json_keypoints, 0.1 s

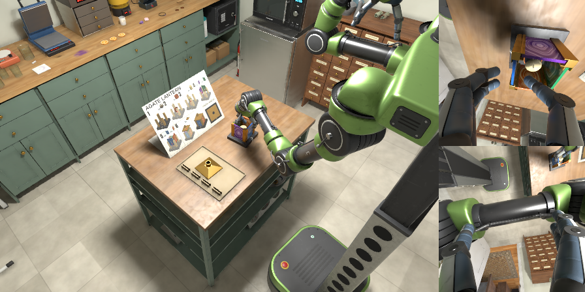R 275 -203 1552, 0 0 -100, 100 0 0, 126, tips 0 -75 146, 12 74 147, -12 74 147. L 635 -3 993, -6 -32 -95, 97 19 -13, 39, tips 0 29 145, 12 -28 146, -12 -27 146. Base. Camera -106 806 2025, 52 -42 -74, -66 -75 -3
{"right": {"points": [275.2, -202.7, 1671.9, 201.8, -202.7, 1552.1, 347.9, -202.7, 1551.7], "thumb": [0.0, -74.8, 145.6], "index": [11.5, 73.6, 146.7], "middle": [-11.5, 73.6, 146.7]}, "left": {"points": [641.9, 35.3, 1106.7, 663.9, 2.6, 989.6, 606.0, -8.9, 997.0], "thumb": [0.0, 29.0, 145.1], "index": [11.5, -27.5, 146.2], "middle": [-11.5, -27.4, 146.3]}, "base": [0.0, 0.0, 0.000]}

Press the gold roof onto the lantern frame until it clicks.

{"right": {"points": [275.0, -202.6, 1671.9, 201.8, -202.6, 1552.0, 347.9, -202.6, 1551.8]}, "left": {"points": [632.9, 64.0, 1133.9, 663.2, 32.6, 1018.0, 603.8, 17.2, 1023.0], "thumb": [0.0, 30.2, 145.0], "index": [11.5, -29.1, 146.1], "middle": [-11.5, -28.9, 146.2]}, "base": [0.1, 0.1, 0.000]}
